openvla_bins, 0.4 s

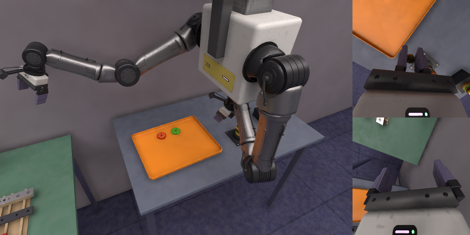R -582 -96 826, -44 75 49, -79 -58 19, 94. L 222 -2 1061, -34 54 77, 59 -52 62, 20. Base. Camera 846, 0 -77 -64

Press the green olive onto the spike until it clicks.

128 128 128 128 128 128 255 196 108 130 128 128 128 1 128 128 128
